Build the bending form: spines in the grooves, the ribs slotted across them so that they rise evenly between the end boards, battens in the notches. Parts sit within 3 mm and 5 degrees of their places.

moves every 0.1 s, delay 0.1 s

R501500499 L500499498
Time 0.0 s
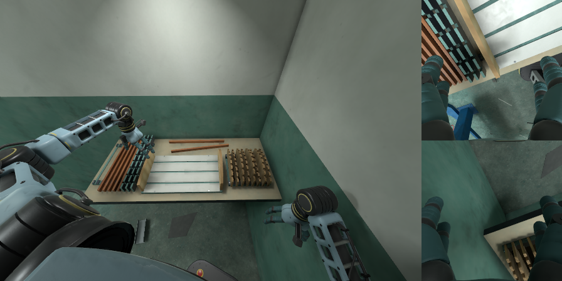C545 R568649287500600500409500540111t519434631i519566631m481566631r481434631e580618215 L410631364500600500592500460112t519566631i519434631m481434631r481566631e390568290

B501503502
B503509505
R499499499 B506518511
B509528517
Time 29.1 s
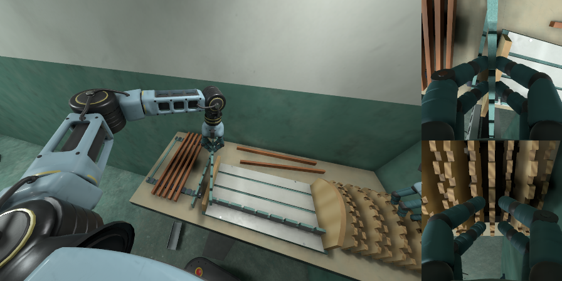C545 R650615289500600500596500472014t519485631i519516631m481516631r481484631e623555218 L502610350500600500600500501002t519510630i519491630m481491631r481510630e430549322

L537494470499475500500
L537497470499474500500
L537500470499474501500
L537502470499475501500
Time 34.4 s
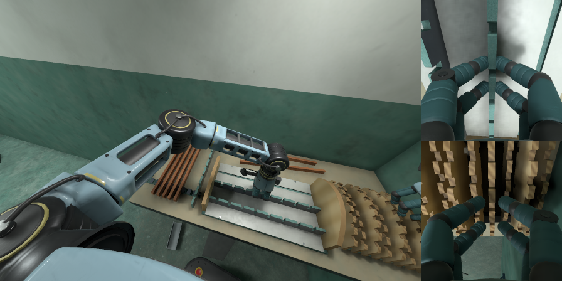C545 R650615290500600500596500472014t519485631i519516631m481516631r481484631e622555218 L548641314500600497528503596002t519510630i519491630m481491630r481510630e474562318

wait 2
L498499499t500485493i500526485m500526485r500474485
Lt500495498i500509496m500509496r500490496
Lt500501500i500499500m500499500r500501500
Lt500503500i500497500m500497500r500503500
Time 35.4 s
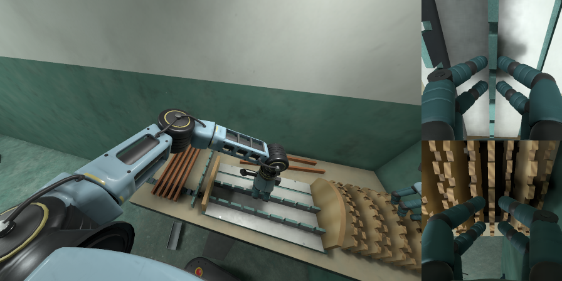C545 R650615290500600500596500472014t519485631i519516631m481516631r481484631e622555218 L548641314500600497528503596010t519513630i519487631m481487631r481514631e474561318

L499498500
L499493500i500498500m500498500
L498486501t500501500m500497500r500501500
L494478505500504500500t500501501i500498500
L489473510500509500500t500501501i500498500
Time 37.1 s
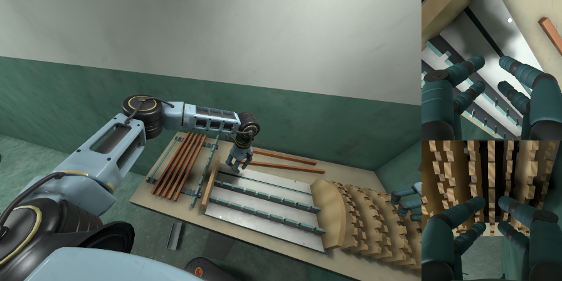C545 R650615289500600500596500472014t519485631i519516631m481516631r481484631e622555218 L526627339499600497583502556016t519516631i519484631m481484631r481516631e453554324

L472494529501524500500
L472494530501525500500
L473495530501525500500
L473496530501525500500
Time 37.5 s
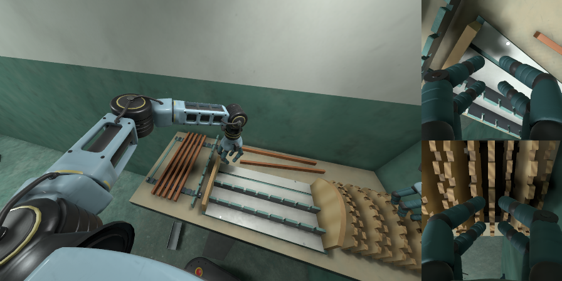C545 R650615289500600500596500472014t519485631i519516631m481516631r481484631e623555218 L518625348499600498595501532016t519516631i519484631m481484631r481516631e447554324

L473497529501524500500
L472499529501524500500
L472503529501524499500
L473508529501524499500
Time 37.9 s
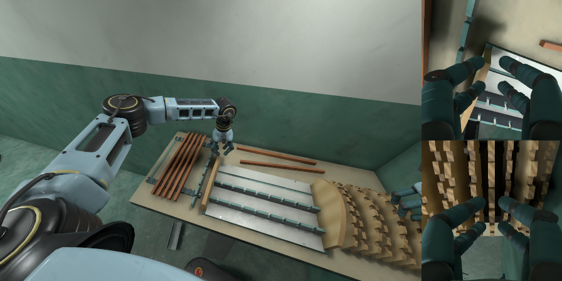C545 R650615289500600500596500472014t519485631i519516631m481516631r481484631e623555218 L509624358499600499600501504016t519516631i519484631m481484631r481516631e442554324

L475516526501522500500
L479522522501519500500
L485524515501513500500
L491522509501508500500
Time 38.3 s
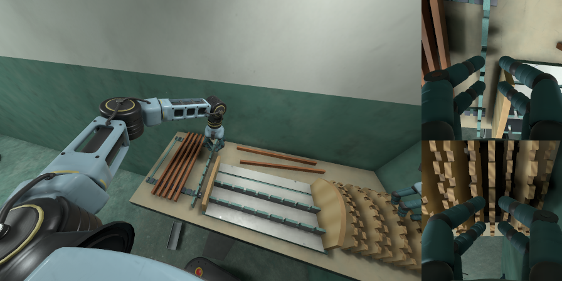C545 R650615289500600500596500472014t519485631i519516631m481516631r481484631e623555218 L501628367500600499598500479016t519516631i519484631m481484631r481516631e440557324

L495515503e506504501
hold
hold
L499500499
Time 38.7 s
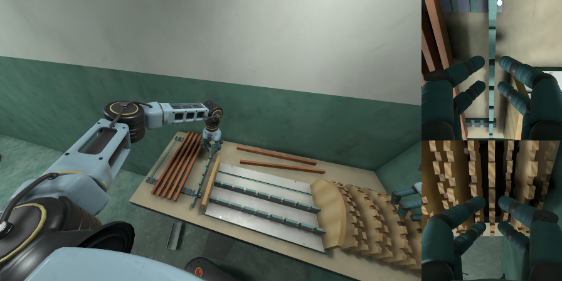C545 R650615289500600500596500472014t519485631i519516631m481516631r481484631e623555217 L499634369499600500596501473016t519516631i519484631m481484631r481516631e441558324

hold
hold
L499507499
L499514499500500499500
L499519499
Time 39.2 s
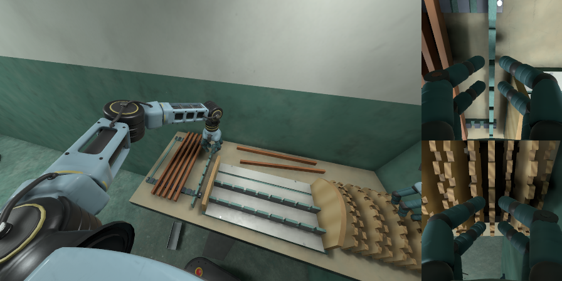C545 R650615289500600500596500472014t519485631i519516631m481516631r481484631e623555218 L499634370500600500596500473016t519516631i519484631m481484631r481516631e441558324

L499519499t500495500i500505500m500505500r500495500
L498515499
L498509499t500495500m500505500
Lt500495500i500505500m500505500r500495500
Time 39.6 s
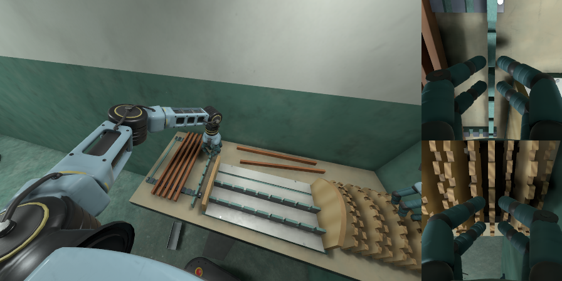C545 R650615289500600500596500472014t519485631i519516631m481516631r481484631e623555217 L499641369500600500596500473008t519512631i519487631m481488631r481512631e442562323

Lt500499500i500505500m500505500r500495500
L499499499t500496499i500506498m500506498r500494498
L499498499t500487494i500519490m500519490r500481490
L499493499t500479488i500530480m500530480r500470480
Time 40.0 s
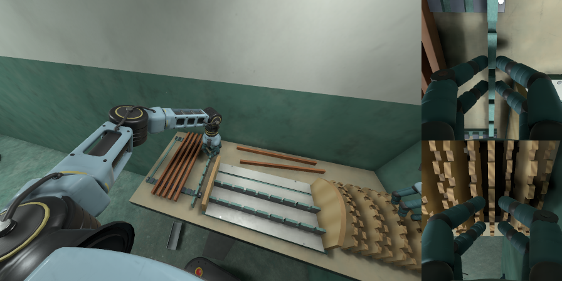C545 R650615289500600500596500472014t519485631i519516631m481516631r481484631e623555218 L499641370500600500596500473004t519510631i519490631m481490631r481510631e442562324

L499485499t500477486i500533477m500533477r500467477
L499472499t500478487i500532478r500468478
L499460499
L499446499t500479488
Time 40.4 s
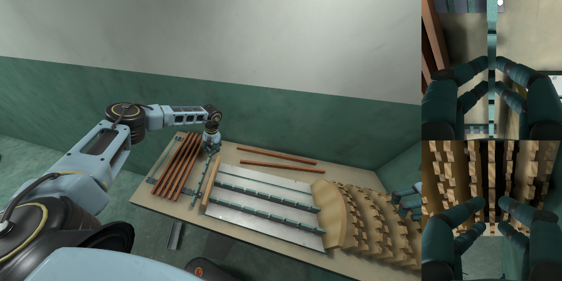C545 R650615289500600500596500472014t519485631i519516631m481516631r481484631e623554217 L499636369500600501596500473002t519509630i519491630m481491631r481509631e441560323

L500438498499499500500
L506439494499494500500
L513446489499488500500
L519461485499482501500
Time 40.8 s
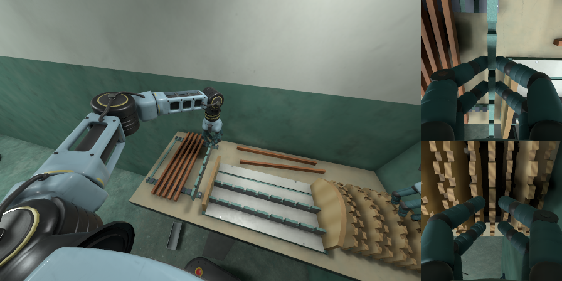C545 R650615289500600500596500472014t519485631i519516631m481516631r481484631e623555217 L501615368501600500597499478002t519509630i519491630m481491631r481509631e438551323

L523475482499478501500
L525487480499477501500
L525494480499476500500
L525499480499476500500
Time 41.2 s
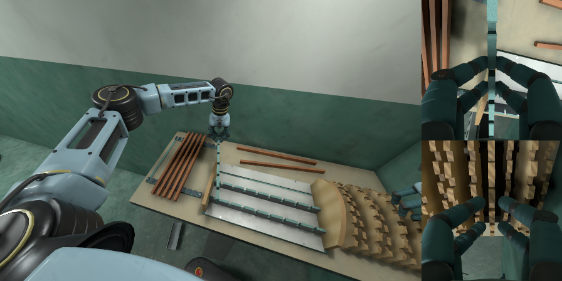C545 R650615289500600500596500472014t519485631i519516631m481516631r481484631e623555218 L509609362500600500600500503002t519509630i519491630m481491631r481509631e443548324

L525502480499475500500
L525504479499476500500
L525505479499476500500
L525506480499476500500
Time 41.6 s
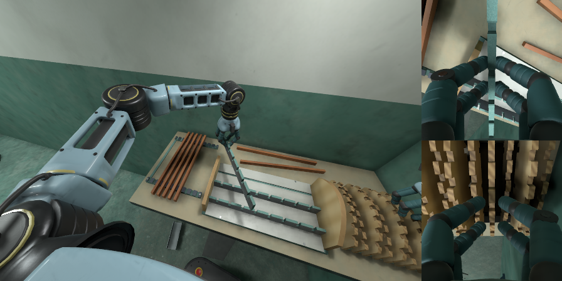C545 R650615289500600500596500472014t519485631i519516631m481516631r481484631e623555218 L517610357500600499596500527002t519509630i519491630m481491631r481509631e447548324

L525507480499476499500e522500499
L526507480499476499500
L525507480499475500500
L525506480499475500500
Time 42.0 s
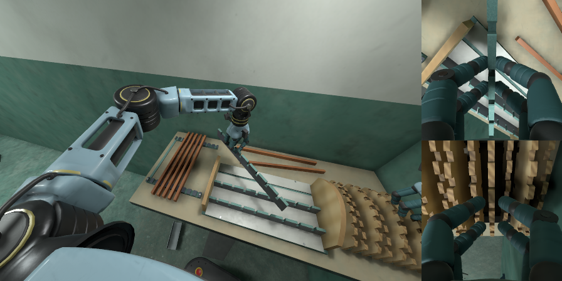C545 R650615289500600500596500472014t519485631i519516631m481516631r481484631e622555218 L526613351500600499586501552002t519509630i519491630m481491631r481509631e453548323

L525507480500476500500
L525507480500476500500
L525507480500476500500
L523506482499478500500
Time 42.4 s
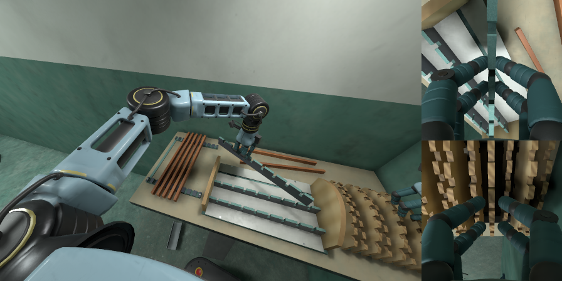C545 R650615289500600500596500472014t519485631i519516631m481516631r481484631e622555218 L534615345500600498568501573002t519509630i519491630m481491631r481509631e461549322

L520505483499481500500
L515504487499485500500
L510502491500489499500
L505501495500493499500
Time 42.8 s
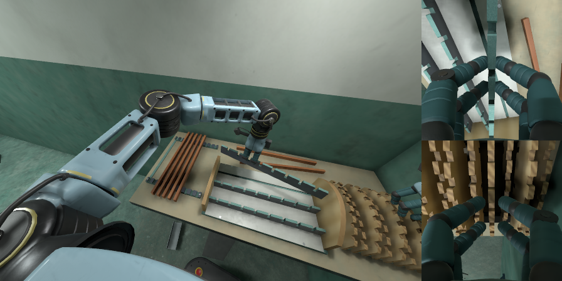C545 R650615289500600500596500472014t519485631i519516631m481516631r481484631e622555218 L541617340499600498551502586002t519509630i519491630m481491631r481509631e467550321

hold
hold
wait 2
L500502498
L500505498501500499500
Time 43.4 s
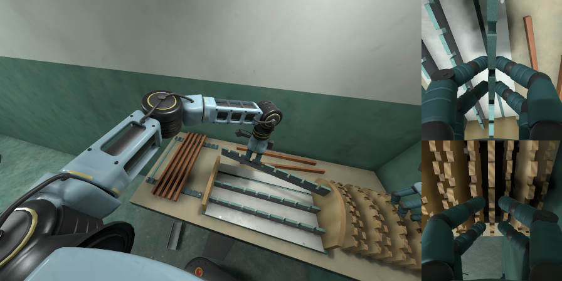C545 R650615289500600500596500472014t519485631i519516631m481516631r481484631e622555218 L542618339500600498547502588002t519509630i519491630m481491631r481509631e469550320

L499512497502498498500
L497516495503496498500
L496517493504493497500
L495515492505490497500
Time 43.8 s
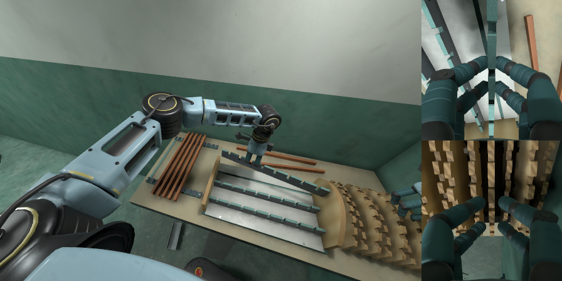C545 R650615289500600500596500472014t519485631i519516631m481516631r481484631e622555218 L542622338502600500545499589002t519509630i519491630m481491631r481509631e468552321

L495513491505489497500
L495513491506488497500
L495518489511490496500
L495523489515492494500
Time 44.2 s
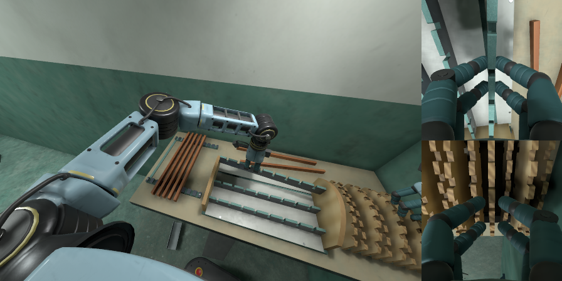C545 R650615289500600500596500472014t519485631i519516631m481516631r481484631e622555218 L541626336504600506535493593002t519509630i519491630m481491631r481509631e466552321

L495527489519495493500
L496528489519497493500
L497524491514499495500
L498519493509500496500
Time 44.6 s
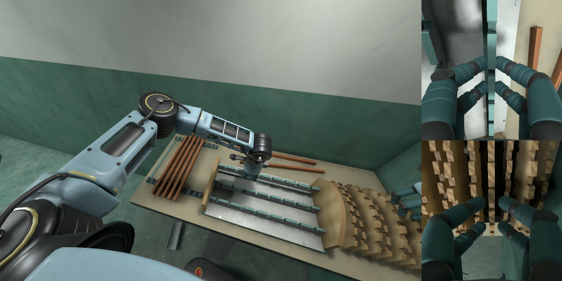C545 R650615289500600500596500472014t519485631i519516631m481516631r481484631e622555218 L540635334508596525527473593002t519509630i519491630m481491631r481509631e465552322

L498512496
L498507497
L497503496499500500500
L497501494497500501500t500480489r500468478
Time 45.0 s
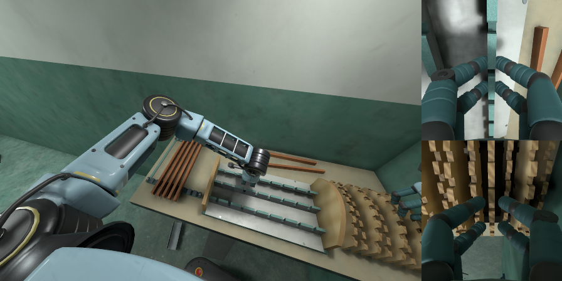C545 R650615289500600500596500472014t519485631i519516631m481516631r481484631e622555218 L540640332511594533526465590002t519509630i519491630m481491631r481509631e466554321

L498500497494500502500
L499500500490500503500
L500500503487500504500
L500500504485500504500
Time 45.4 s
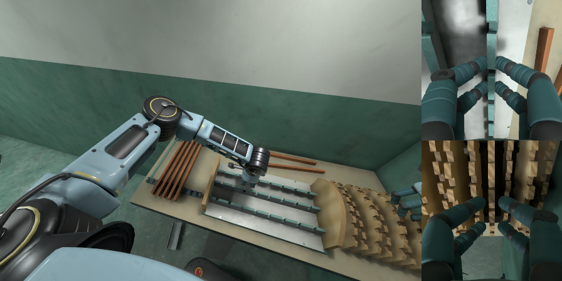C545 R650615289500600500596500472014t519485631i519516631m481516631r481484631e622555218 L540640332509596526526472592002t519509630i519491631m481491631r481509630e466555321

L500501506484501504500
L501501507484501504500
L501502508484500504500
L501502507485500504500
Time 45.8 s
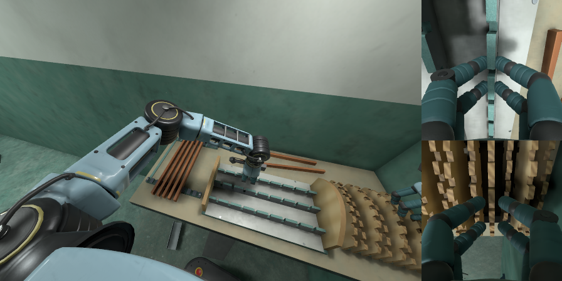C545 R650615289500600500596500472014t519485631i519516631m481516631r481484631e622555218 L540641333505599512528487595002t519509630i519491631m481491631r481509630e466558321

L500501505
hold
L499501501498500500500
hold
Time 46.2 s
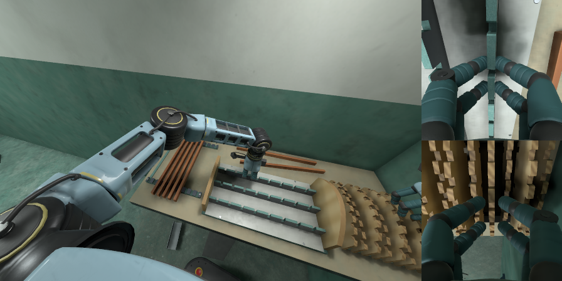C545 R650615290500600500596500472014t519485631i519516631m481516631r481484631e622555218 L541641335501600499528500596002t519509630i519491631m481491631r481509630e469561320

Lm500533477
hold
R499503500 Lt500490495i500518491m500518490r500483491
R498509500 Lt500499500i500499500m500499500r500499500
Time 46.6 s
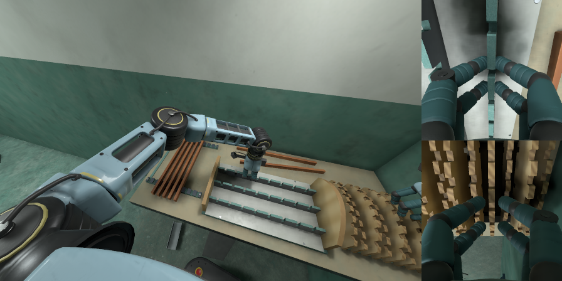C545 R650615290500600500596500472014t519485631i519516631m481516631r481484631e622555218 L541641336501600499528501596003t519509630i519490631m481490631r481509630e470561320

R498514500500499499500 Lt500502500i500498500m500498500r500502500
R498516499 Lt500504500i500496500m500496500r500504500
R499514500t500505500i500494500m500494500r500506500
R499510499
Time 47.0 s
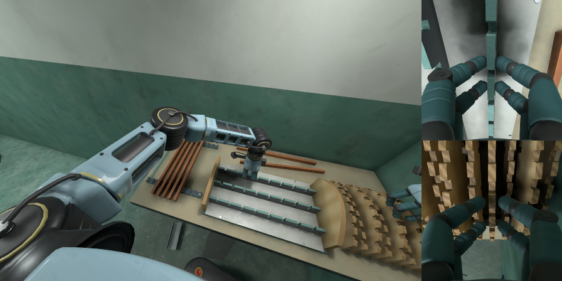C545 R650620290500600500596500473014t519485631i519516631m481516631r481484631e622556218 L541641335501600499528501596009t519512630i519487631m481487631r481512631e469561320

Rt500505500i500494500m500494500r500506500
Rt500505500i500494500m500494500r500506500
R498499499t500505498i500492497m500492497r500508497 L498496499
Rt500513493i500479489m500479489r500521489 L499490499
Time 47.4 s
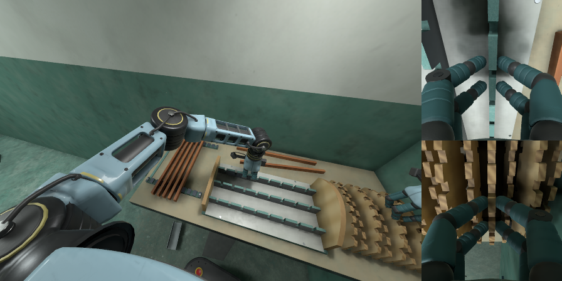C545 R650622290500600500596500473005t519489632i519511632m481511632r481489632e622557218 L541641335501600499528501596012t519514630i519486631m481486631r481514631e469561320

R499495500t500521487i500468478m500468478r500532478e500495503 L497480501500502500500
R499488500t500523486i500466476m500466476r500534476 L492468503500505500500t500501500i500499500m500499500r500501500
R498476500t500522487 L484463506500510500500t500502501r500502500
R497463499t500521488m500467477r500533477 L474465510500516500500
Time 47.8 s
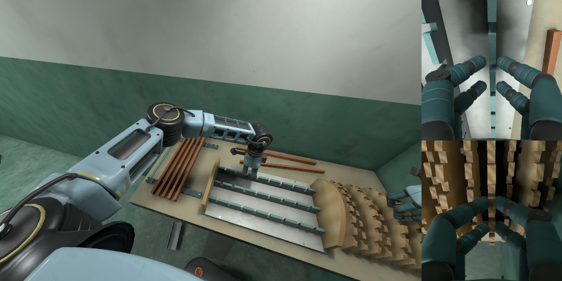C545 R650620290500600500596500473002t519491630i519509631m481509631r481491631e622556218 L540634336501600499531501595012t519514630i519485631m481485631r481514631e467558321

R494450499e501493501 L468473513500521500500i500499500m500499500e472483507
R491439501 L464481515500524500500
R483434502e499481504 L463487516500525500500
R473434504e498477504 L463492516500525500500
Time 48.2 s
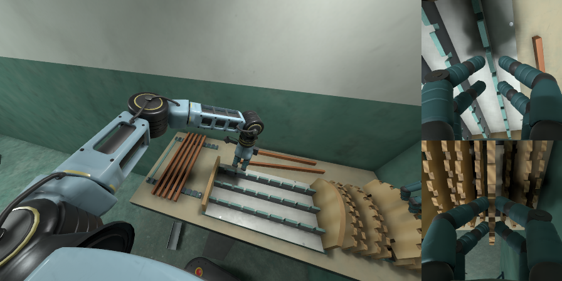C545 R648602290500600500596500473002t519491630i519509631m481509631r481491631e622552217 L529626341501600499555501584015t519515631i519484631m481484631r481515631e456552324

R461438507e497477506 L463495516500525500500
R450447509 L463497515500525500500
R440458511 L463498515501525500500
R433470512 L463498516501525500500
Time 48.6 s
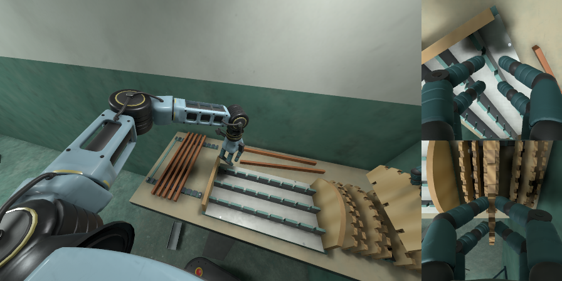C545 R636585292501600500596499473002t519491630i519509631m481509631r481491631e622546218 L519624345501600498573500568015t519515631i519484631m481484631r481516631e448551324

R429480513 L463499516501525500500
R427488514499500500500 L463499516500525500500
R427498514e494494522 L463499516500525500500
R428510513500500499500e493495524 L464499515500525500500
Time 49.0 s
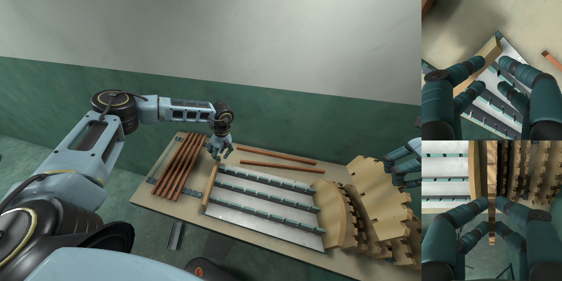C545 R612579297502600500596498473002t519491630i519509631m481509631r481491631e621543224 L506624351501600499591500541015t519515631i519484631m481484631r481516631e436551323

R439527511 L464500515501525500500
R456546507500500500500 L464502515501525500500
R474557503 L464504515501525500500
R487560501 L465507515501525501500
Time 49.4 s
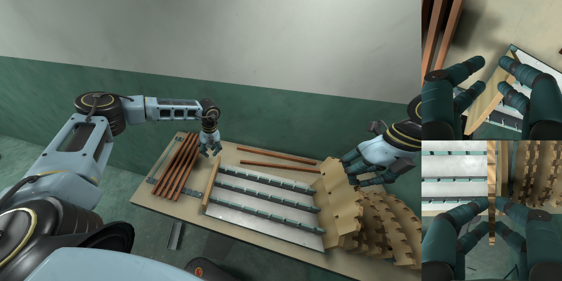C545 R596591300503600499596497473002t519491630i519509631m481509631r481491631e620545228 L494625357501600499599499514015t519515631i519484631m481484631r481516631e428552321

R495552499 L465510515501525501500e484501495
R498540499 L464515515501525500500
R499526498 L466522514501523500500
L470530512501520500500
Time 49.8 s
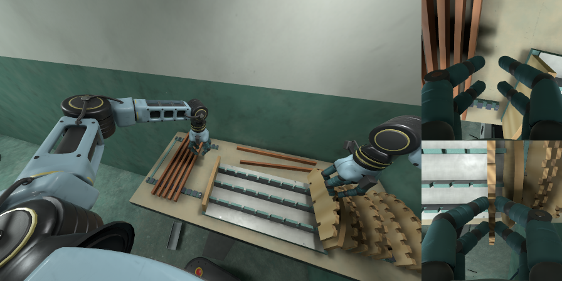C545 R595606301502600499596498473002t519491630i519509631m481509631r481491631e620550229 L483629362501600500599499486015t519515631i519484631m481484631r481516631e422553319

L477533509501516500500
L486530505
L493521502500505500500
L497511500
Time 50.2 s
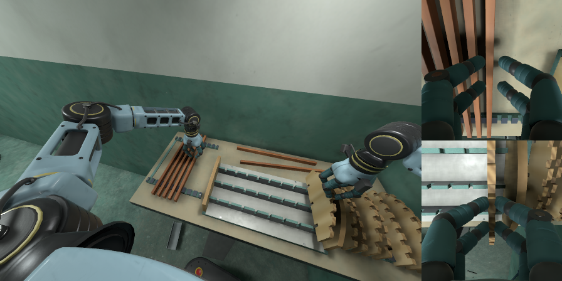C545 R595607300502600500596498473002t519491630i519509631m481509631r481491631e620551228 L477639364501600500596499473015t519515631i519484631m481484631r481516631e421556319

L499504499
hold
hold
hold
R500506499
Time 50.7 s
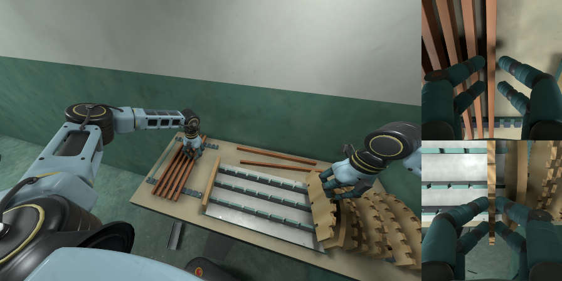C545 R595607300502600500596498473002t519491630i519509631m481509631r481491631e620551228 L477641364500600500596499472015t519515631i519484631m481484631r481516631e421558319

R500512499
R500517499
R500518499
R499517499500500500500e499504503
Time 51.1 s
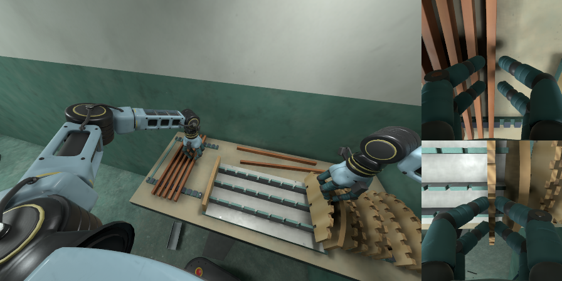C545 R595612300502600499596498473002t519491630i519509631m481509631r481491631e620553229 L477641364500600500596500472015t519515631i519484631m481484631r481516631e421558319

R499515498e499502503
R499513498
R500513499
R500512499
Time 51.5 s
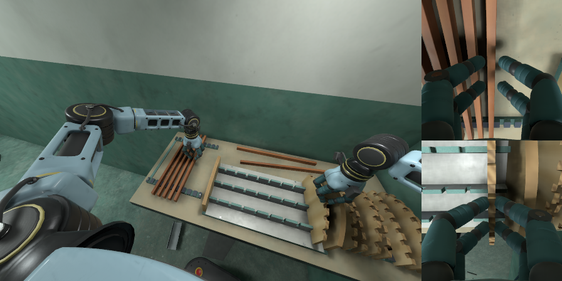C545 R595617300502600499596498473002t519491630i519509631m481509631r481491631e620554229 L477641364500600500596499472015t519515631i519484631m481484631r481516631e421558319

R500511499t500520489m500467476
hold
hold
hold
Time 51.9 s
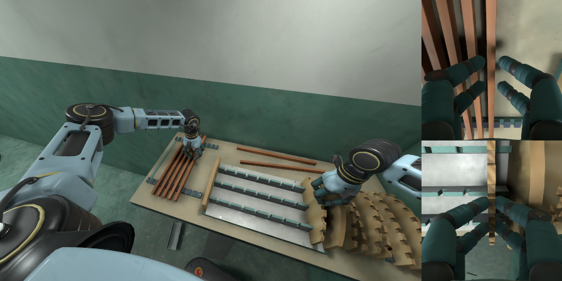C545 R595620300502600499596498473002t519491630i519509631m481509631r481491631e620555229 L477641364500600500596499472015t519515631i519484631m481484631r481516631e421558319

R499501499t500515492i500474484m500474484r500526484
Rt500505498i500490496m500490496r500510496
Rt500499500i500501500m500501500r500499500
Rt500497500i500503500m500503500r500497500
Rt500496500i500504500m500504500r500496500
hold
Rt500499500
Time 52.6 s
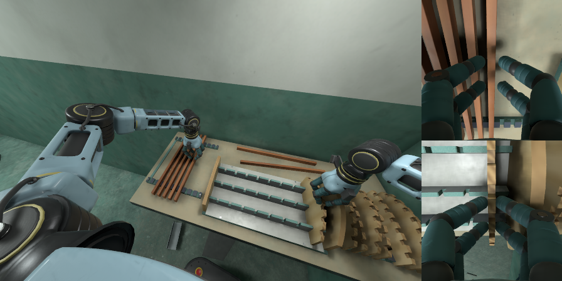C545 R595620300502600499596498473009t519488630i519513631m481512631r481488631e620555229 L477641364500600500596499472015t519515631i519484631m481484631r481516631e422558319

R500499498t500499500i500502500m500502500r500498500
R500498498
R500493499
R500486499t500499501
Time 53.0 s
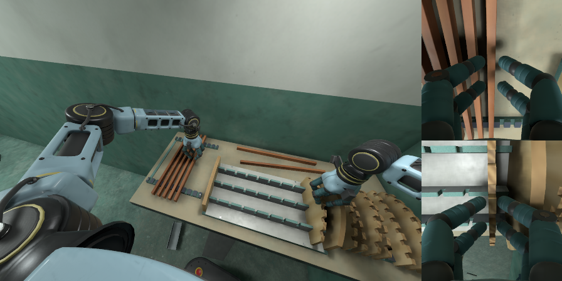C545 R595620300502600499596498473013t519486630i519515631m481515631r481485631e620555229 L477641364500600500596499472015t519515631i519484631m481484631r481516631e421558319

R502475499
R507466498
R522464495
R538470492
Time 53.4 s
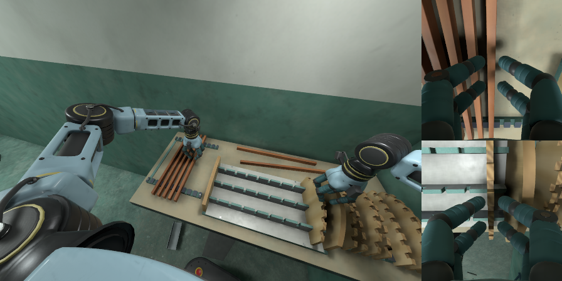C545 R595614300502600500596498473014t519485631i519515631m481515631r481485631e620553228 L477641364500600500596499472015t519515631i519484631m481484631r481516631e421558319

R552485490500501501500
R559501489
R562514488500500501500e503503484
R561521488
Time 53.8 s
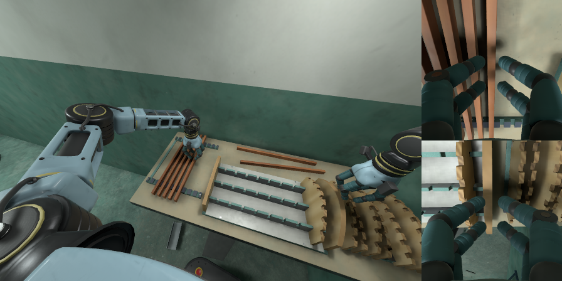C545 R612608298501600500596499472014t519485631i519515631m481515631r481485631e622552221 L477641364500600500596499472015t519515631i519484631m481484631r481516631e421558319

R556522489500500500500
R548520490
R538516492
R527512494501500500500
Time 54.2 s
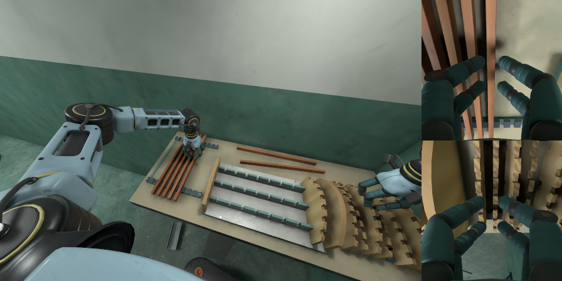C545 R630614295500600499596500472014t519485631i519515631m481515631r481485631e623553218 L477640364500600500596500472015t519515631i519484631m481484631r481516631e421557319

R515506496
hold
R502500499
hold
